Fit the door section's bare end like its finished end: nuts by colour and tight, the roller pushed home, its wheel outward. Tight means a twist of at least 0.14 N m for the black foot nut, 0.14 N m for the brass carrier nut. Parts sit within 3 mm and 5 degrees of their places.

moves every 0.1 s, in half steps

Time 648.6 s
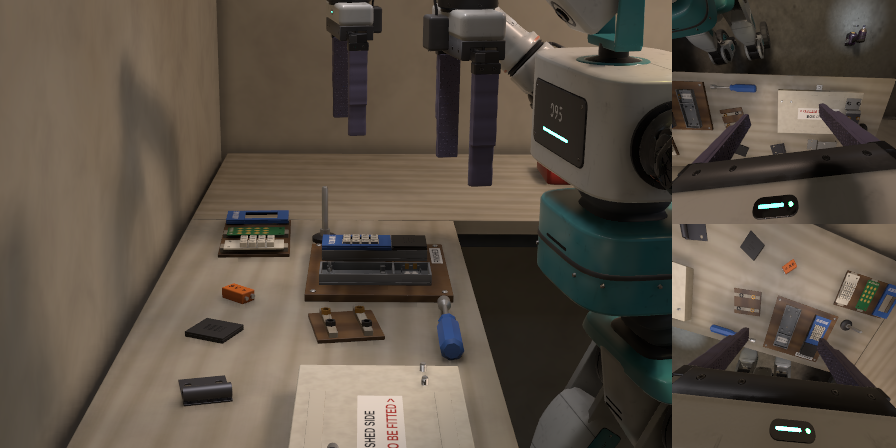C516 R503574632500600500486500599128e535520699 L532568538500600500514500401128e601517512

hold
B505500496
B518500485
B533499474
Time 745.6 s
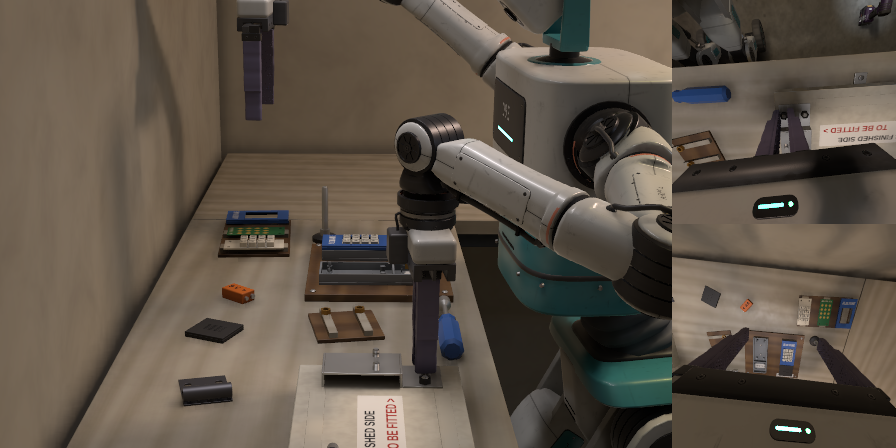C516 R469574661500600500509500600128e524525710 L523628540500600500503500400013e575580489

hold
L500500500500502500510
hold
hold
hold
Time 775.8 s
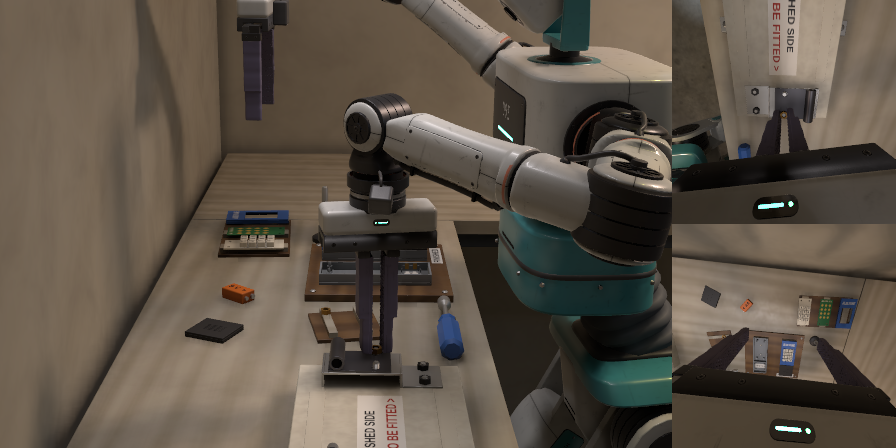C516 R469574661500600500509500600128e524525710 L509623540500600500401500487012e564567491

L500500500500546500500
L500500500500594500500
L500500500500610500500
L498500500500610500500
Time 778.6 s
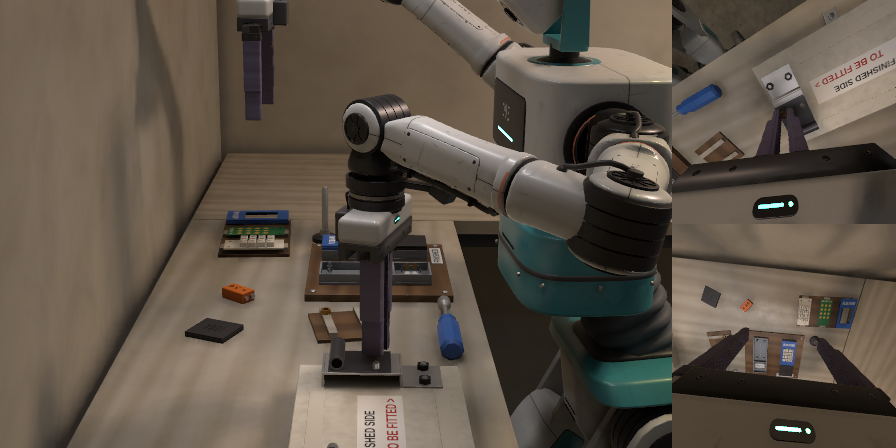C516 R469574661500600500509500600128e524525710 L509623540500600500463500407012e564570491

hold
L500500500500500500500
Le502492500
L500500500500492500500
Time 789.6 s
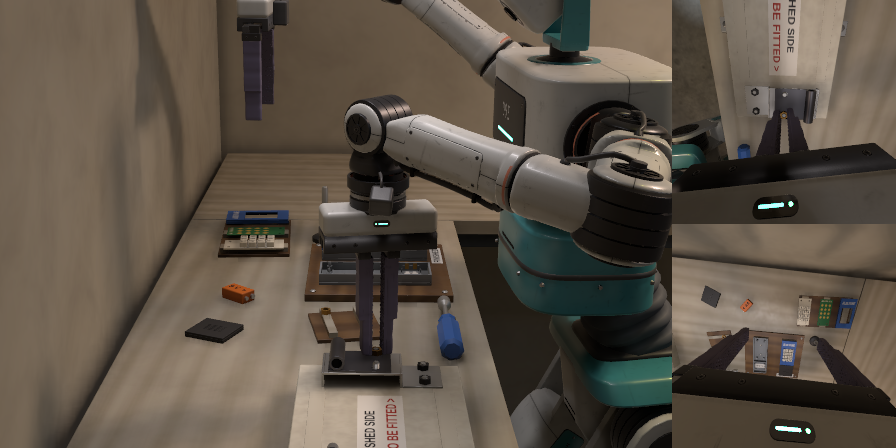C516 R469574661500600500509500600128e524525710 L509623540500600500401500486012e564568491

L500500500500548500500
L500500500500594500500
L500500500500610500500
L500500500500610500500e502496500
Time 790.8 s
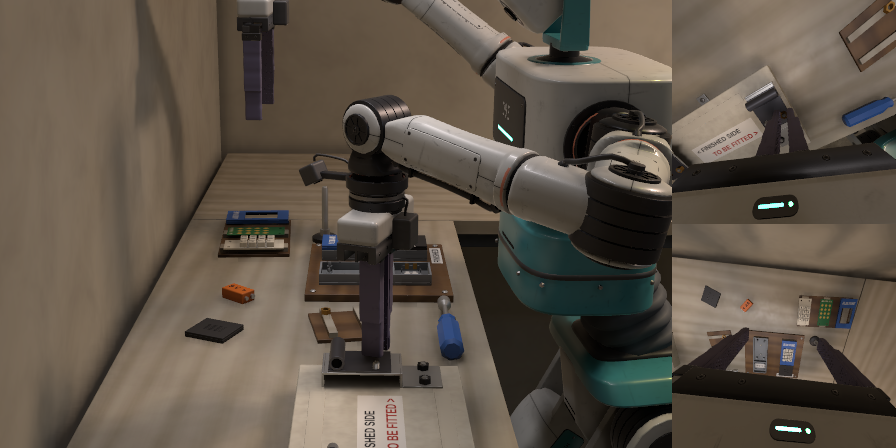C516 R469574661500600500508500600128e524525710 L509623540500600500549500587012e564568491

L500500500500612502500
L500500500500612500500
L500500500500612500500e500494502
L500500500500612500500
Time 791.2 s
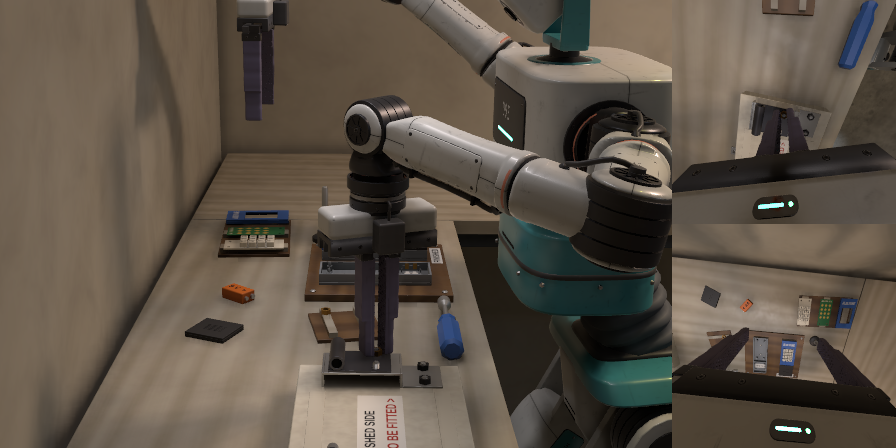C516 R469574661500600500509500600128e524525710 L509623540500600500598500522012e564569491

L500500500500612500500
L500500500500606500500
L500500500500582500500
L498500500500556500500
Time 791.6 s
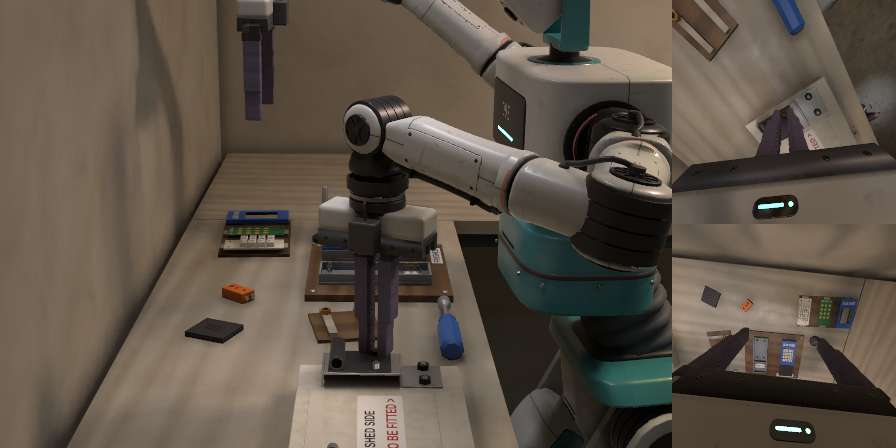C516 R469574661500600500509500600128e524525710 L509623540500600500587500450012e564569491

L498500500500548500500
L498500500500550500500
L500500500500544500500
L500500500500536500500
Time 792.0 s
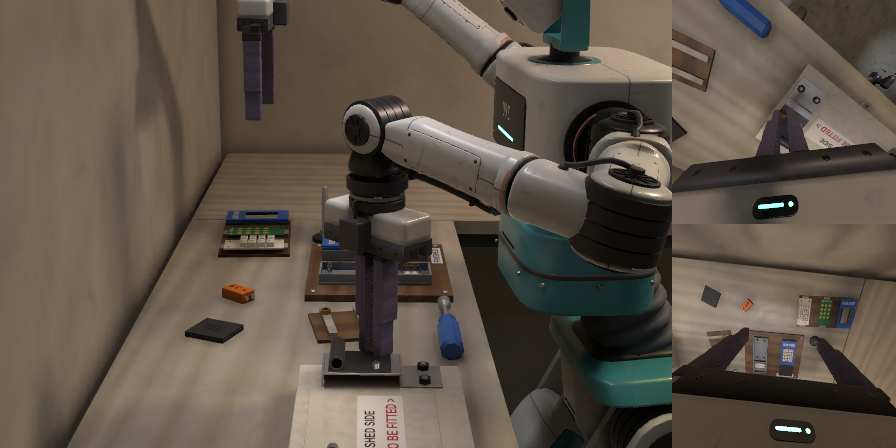C516 R469574661500600500509500600128e524525710 L509623540500600500564500423012e564569491

L500500500500530500500
L498500500500530500500
L498500500500530502500
L500500500500530502500
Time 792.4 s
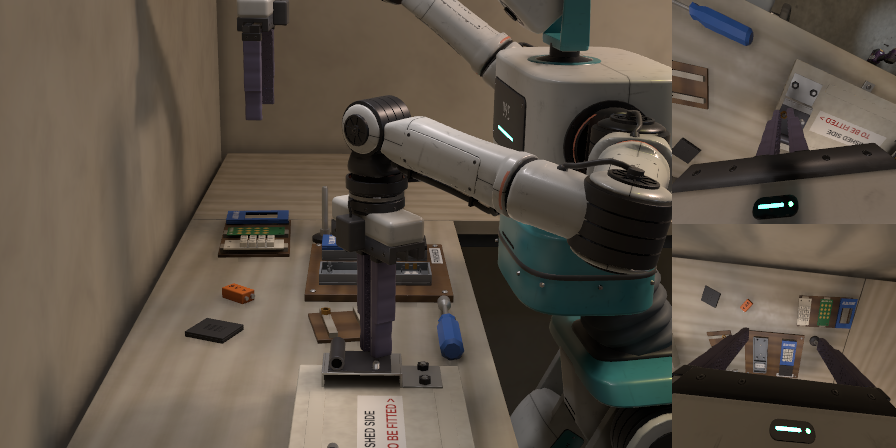C516 R469574661500600500509500600128e524525710 L509623540500600500546500411012e564570491

L500500500500530500500
L500500500500532500500
L500500500500530500500e502496500
L500500500500528500500
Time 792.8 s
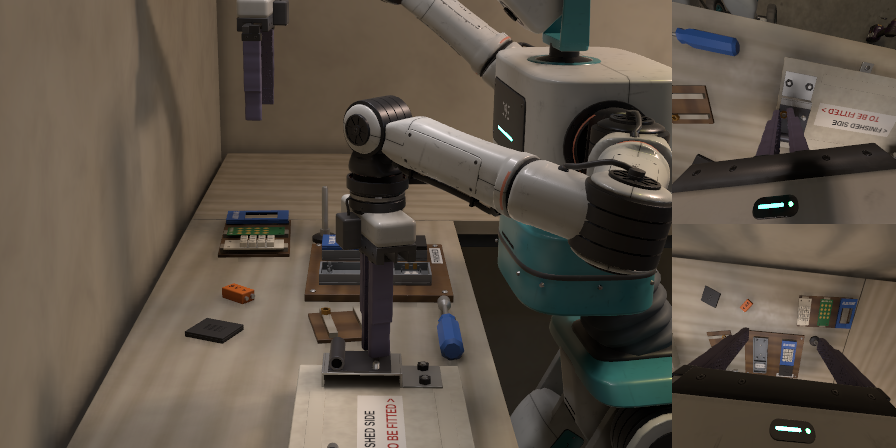C516 R469574661500600500509500600128e524525710 L509623540500600500526500404012e564569491

L500500500500518500500
hold
hold
R499496512500502500500 L500500500500502500510
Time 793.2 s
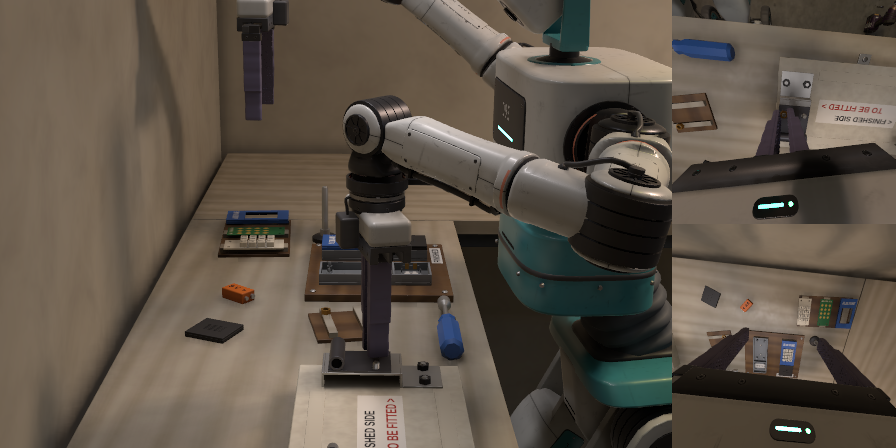C516 R469574661500600500509500600128e524525710 L509623540500600500519500402013e564569491

R499490526500506500500 L500498500
R498488542500508500500 L500480502
R497490548500508498500 L500460506500494500511
R500502536500506500500 L494452530500468500500
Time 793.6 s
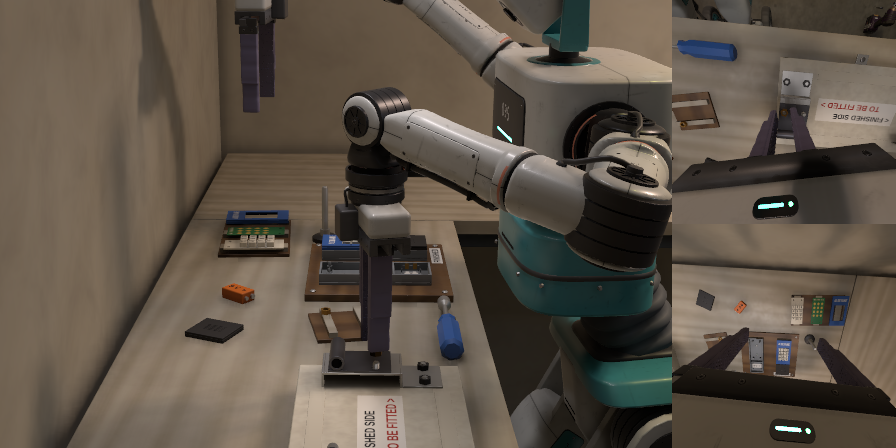C516 R469572669500600500513500599128e525525714 L509619541500600500521500402024e563568491

R501516518500504500500 L487472551500440500500
L483490565500422500500e443480525
R498506500 L484498573500416500500
L484498575500412500500
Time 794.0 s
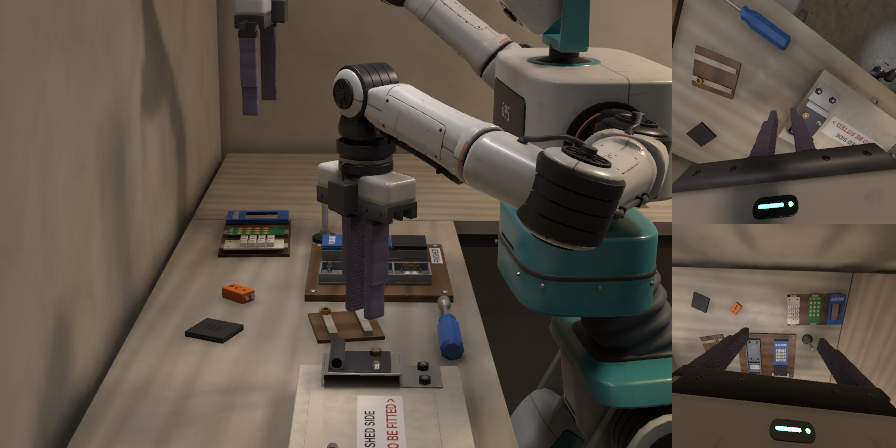C516 R469574671500600500515500599128e526526716 L506616554500600500567500426024e551564497

L484500575502410500503
L482500573502410500500
L484500573502412500504
L484500575502412500500e447478547
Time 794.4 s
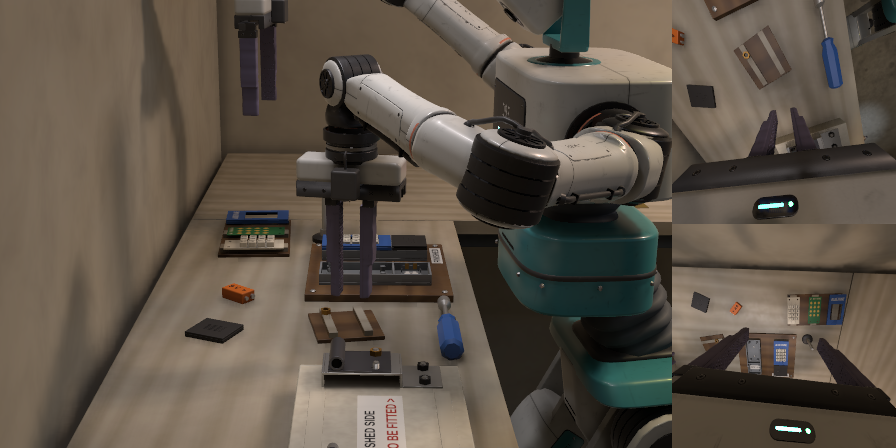C516 R469574671500600500515500599128e526526716 L502616570500600500599500484028e537562506

L482500575500410500500
L482500573500410500500
L484500573502412502500
L484500573502412502500
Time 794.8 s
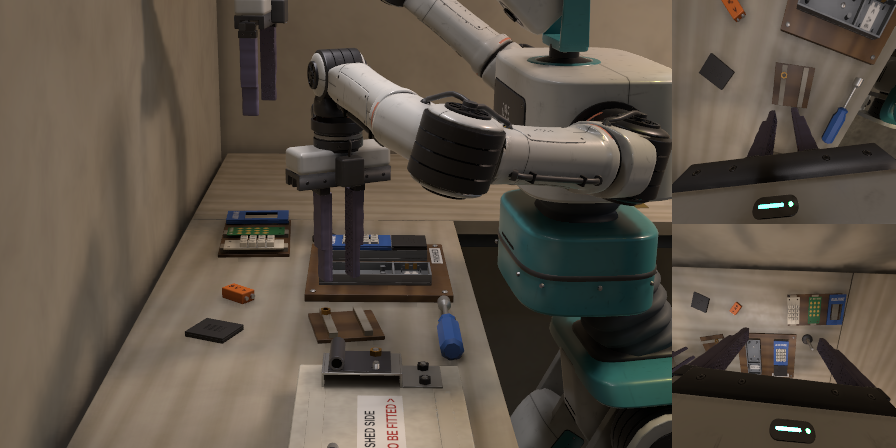C516 R469574671500600500515500599128e526526716 L498616586500600500588500548028e526557518

L484506571500414500500
L485530561500426500500
L488552547500442502500e476508537
L495554526502466502500e487514517
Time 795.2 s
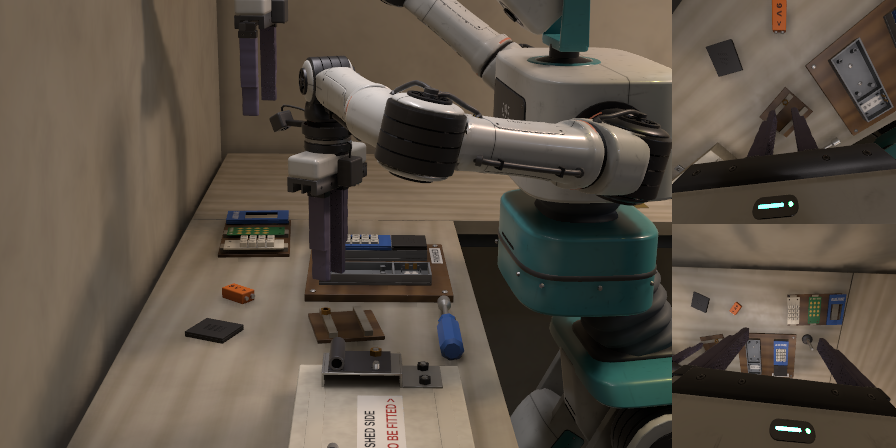C516 R469574671500600500515500599128e526526716 L495622600500600499550500587028e519557529

L497542510502486500500
L500524502
hold
hold
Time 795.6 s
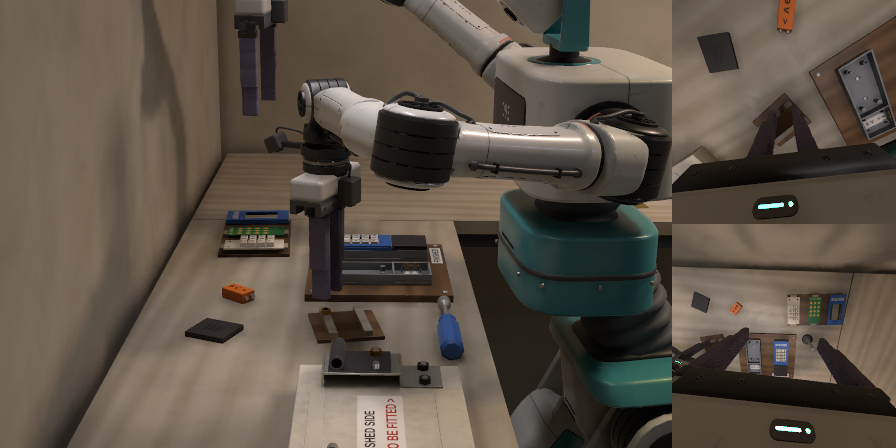C516 R469574671500600500515500599128e526526716 L495628601500600500544500590028e518559530

hold
L498516500500494502500
L496530498500490502500
L496532498500492500500
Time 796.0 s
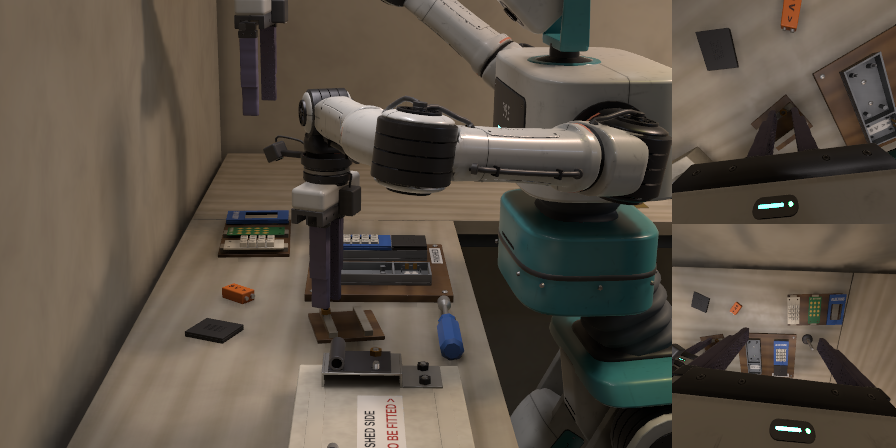C516 R469574671500600500515500599128e526526716 L494632601500600500540500592028e518561529

L498524500
L500514500
hold
hold
L500500500500500500472
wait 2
